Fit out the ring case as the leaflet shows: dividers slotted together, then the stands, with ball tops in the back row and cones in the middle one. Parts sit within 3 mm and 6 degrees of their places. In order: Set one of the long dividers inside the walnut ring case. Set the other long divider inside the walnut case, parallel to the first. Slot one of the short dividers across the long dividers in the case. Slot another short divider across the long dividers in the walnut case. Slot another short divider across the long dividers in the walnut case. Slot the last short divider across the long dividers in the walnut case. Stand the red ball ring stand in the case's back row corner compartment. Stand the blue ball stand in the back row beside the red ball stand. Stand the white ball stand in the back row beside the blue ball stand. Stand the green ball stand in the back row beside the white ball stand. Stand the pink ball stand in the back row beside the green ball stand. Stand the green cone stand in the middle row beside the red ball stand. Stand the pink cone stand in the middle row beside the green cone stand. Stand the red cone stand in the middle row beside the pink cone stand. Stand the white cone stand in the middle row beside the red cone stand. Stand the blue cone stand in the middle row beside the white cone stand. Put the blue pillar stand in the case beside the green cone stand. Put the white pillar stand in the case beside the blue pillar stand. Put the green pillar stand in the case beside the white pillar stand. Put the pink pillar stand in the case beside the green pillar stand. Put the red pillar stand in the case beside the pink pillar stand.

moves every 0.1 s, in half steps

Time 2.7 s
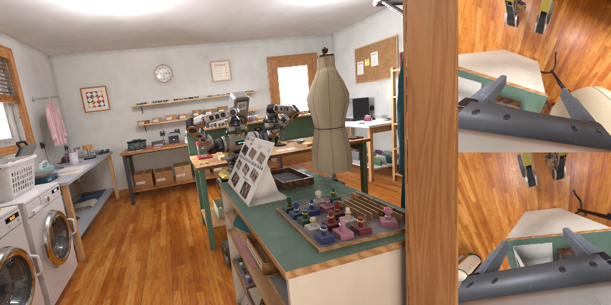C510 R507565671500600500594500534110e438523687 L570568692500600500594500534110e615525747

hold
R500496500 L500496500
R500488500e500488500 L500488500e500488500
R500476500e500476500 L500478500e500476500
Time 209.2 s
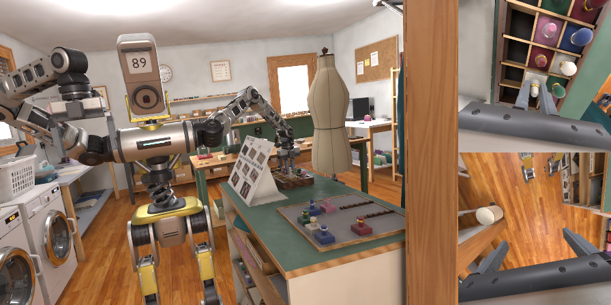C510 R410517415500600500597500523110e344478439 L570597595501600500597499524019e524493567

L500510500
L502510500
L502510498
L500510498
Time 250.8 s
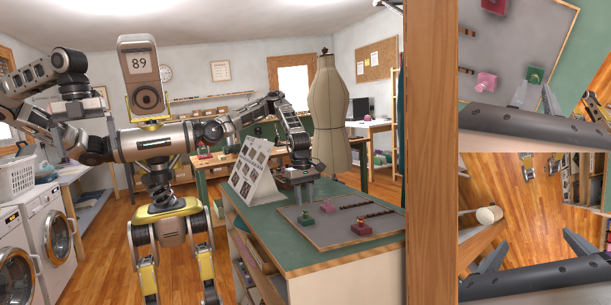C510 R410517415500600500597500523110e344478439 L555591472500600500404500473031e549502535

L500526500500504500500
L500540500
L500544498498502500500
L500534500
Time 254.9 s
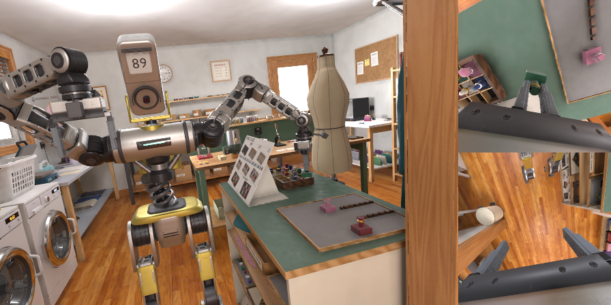C510 R410517415500600500597500523110e344478439 L576579541500600500466500406021e521481560

L466500600500466500500
L466500598500466502500e480466483
L468500598502466500500e504454450
L470498600502464498500e506470461
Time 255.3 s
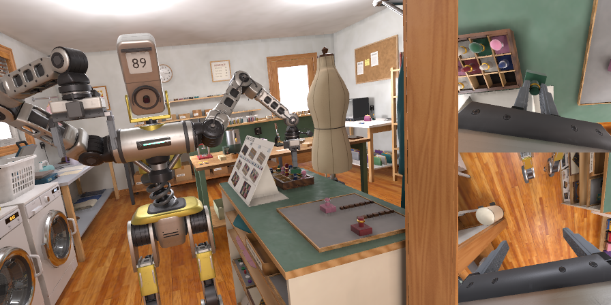C510 R410517415500600500597500523110e344478439 L568579563500600499492499400021e516474559

L467498602500466500500e502492488
L467498602502468500500e497504508
L468502600502472500500e493512521
L466506598500478500500e491520529
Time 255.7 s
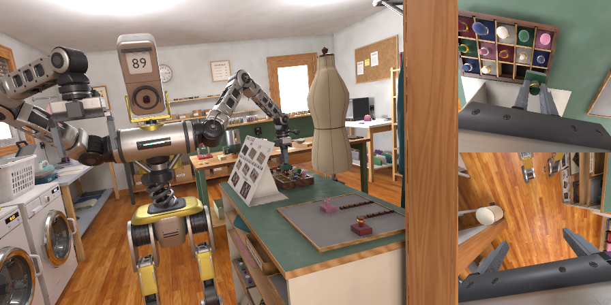C510 R410517415500600500597500523110e344478439 L561579586500600500517500401021e515475560

L467522590500486500500e501530531
L473544579e509542532
L483554556
L492550525
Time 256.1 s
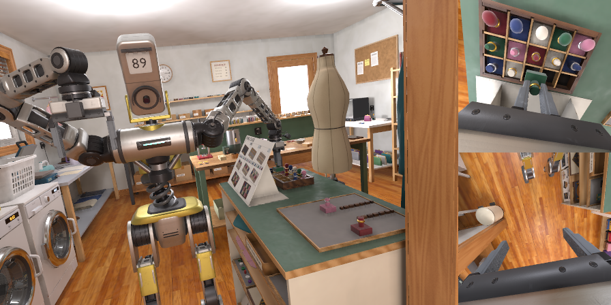C510 R410517415500600500597500523110e344478439 L555587603500600499523499403021e516483567

L497534506
L500514500
hold
hold
L500500498
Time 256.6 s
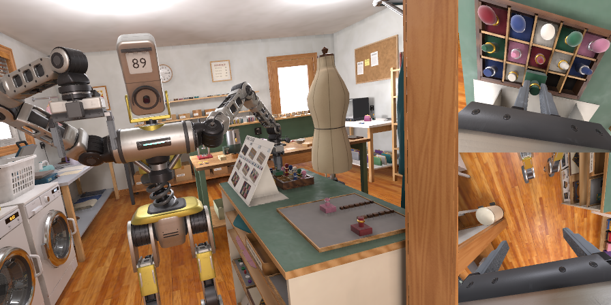C510 R410517415500600500597500523110e344478439 L555592604500600500523500403021e517486569

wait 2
L500500500
hold
L500502500
L500508502
L500510502
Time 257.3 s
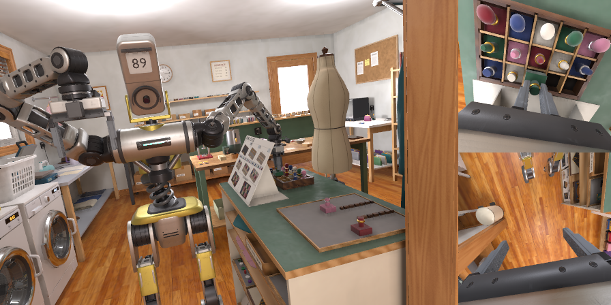C510 R410517415500600500597500523110e344478439 L555592604500600500523500403021e517487569

L500510500
L500510500
L500510500
L500510500
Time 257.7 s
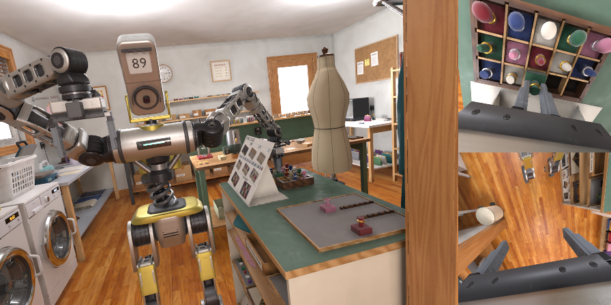C510 R410517415500600500597500523110e344478439 L555595604500600500523500403021e518488570

L500510502
L500510502
L500512500
L500512498
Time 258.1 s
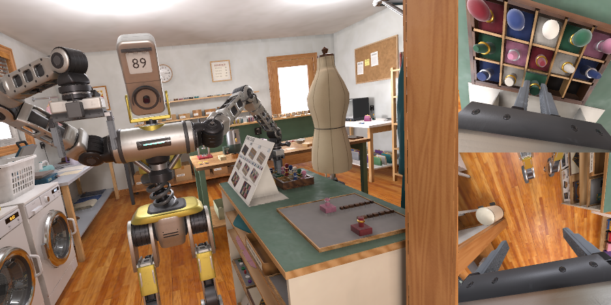C510 R410517415500600500597500523110e344478439 L555597604500600500523500403021e518490570

L500510500
L498510500
L498510500
L500510500
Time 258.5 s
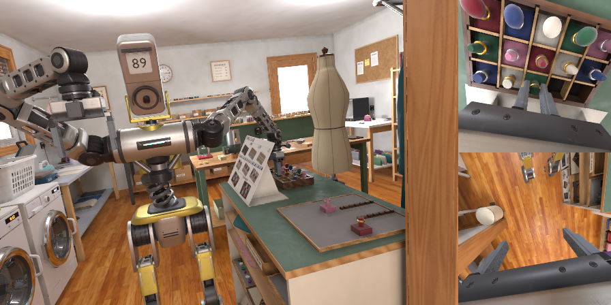C510 R410517415500600500597500523110e344478439 L555599604500600500523500403021e519492571

L500508500
L500504500
hold
hold
L500502500500500500510
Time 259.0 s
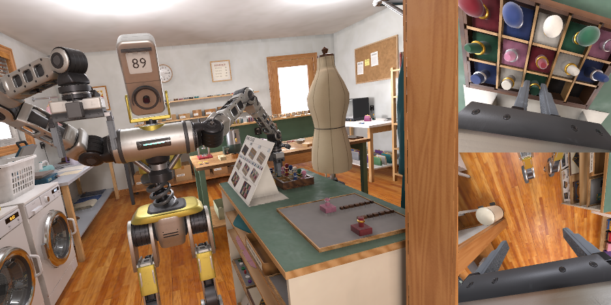C510 R410517415500600500597500523110e344478439 L555600604500600500523500403021e519492571

hold
hold
hold
L500490500
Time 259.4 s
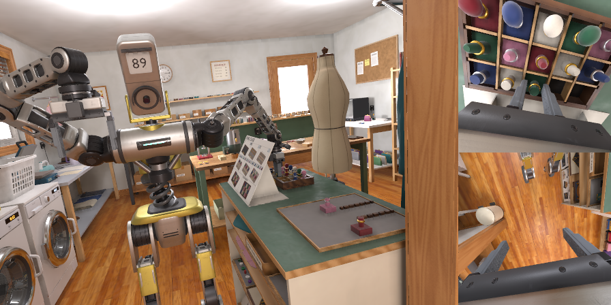C510 R410517415500600500597500523110e344478439 L555601604500600500523500403031e519492571

L500472500
L503452492
L505434479
L511436455
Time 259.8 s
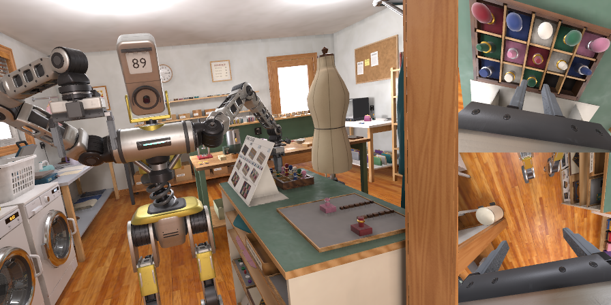C510 R410517415500600500597500523110e344478439 L556591602501600500523500403031e517485567

L518460426
L523482408
L523496404
L523500404498502500500
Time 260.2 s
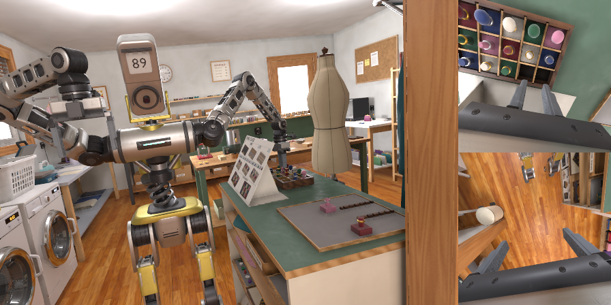C510 R410517415500600500597500523110e344478439 L560585584500600500523500403031e520476556

L524500403
L524500403
L524500403500502502500
L524500403
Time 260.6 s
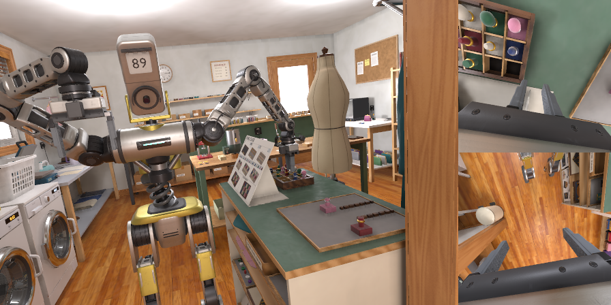C510 R410517415500600500597500523110e344478439 L565585562500600500522500402031e525472544

L523500404
L523500404
L524500403
L524500403498502500500
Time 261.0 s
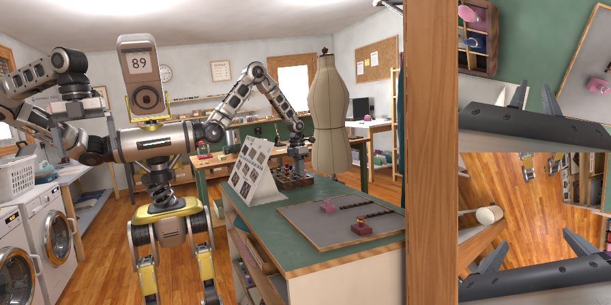C510 R410517415500600500597500523110e344478439 L570585540500600500522500402031e530471531

L523500404
L525500405
L524500403500502500500
L524500403
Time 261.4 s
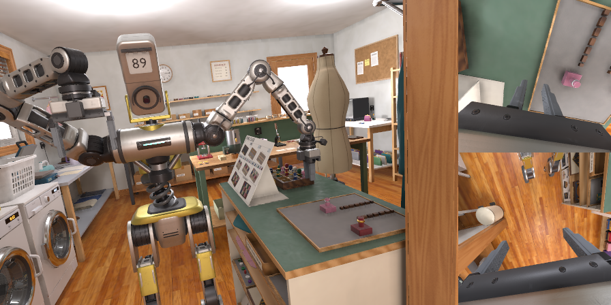C510 R410517415500600500597500523110e344478439 L575585519500600500520500402031e533471519

L523500404
L523504406
L522510410
L517520430
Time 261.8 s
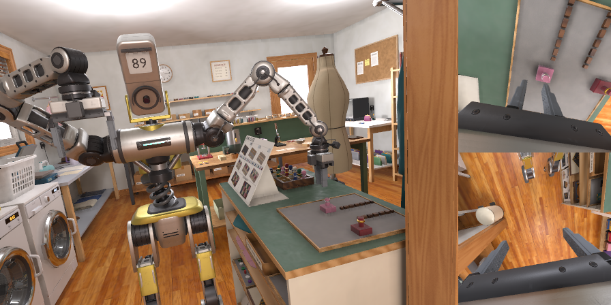C510 R410517415500600500597500523110e344478439 L580586498500600500520500402031e536475506

L510528463
L504524488
L502512498
hold
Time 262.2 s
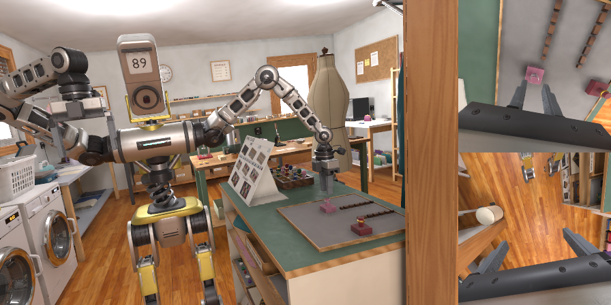C510 R410517415500600500597500523110e344478439 L582591493500600500520500402031e538479503

hold
hold
hold
L500512500
L500526500
